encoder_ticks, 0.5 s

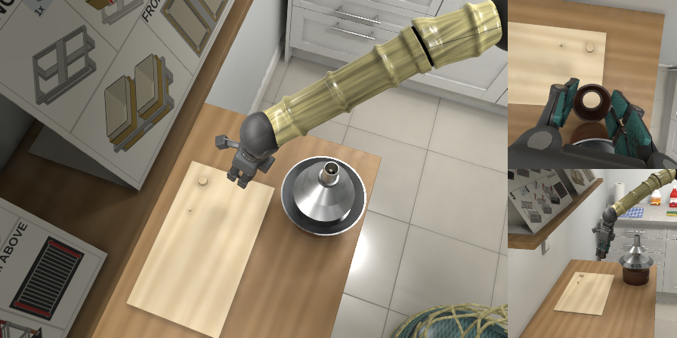R joints 118 18 43 82 -65 -54 -125, 911 -90 177, 21 -2 -98, -10 -99 0, 54. Torso joints 709. Camera 668 297 1196, 20 -35 -91, -90 -44 -2
3396,2251,2536,2982,1308,1435,626,54,709

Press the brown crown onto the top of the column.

3533,2290,2525,3106,1341,1378,753,44,709
